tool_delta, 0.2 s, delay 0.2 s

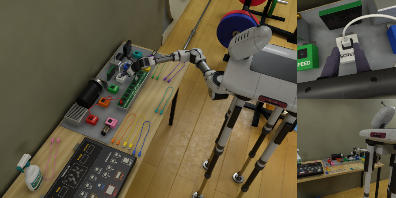R -117 1480 1548, -65 71 27, 39 0 92, 27. Base. Camera 2415, 3 75 66, 100 -4 0

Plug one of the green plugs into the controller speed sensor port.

R532506426486478518495 B500500500
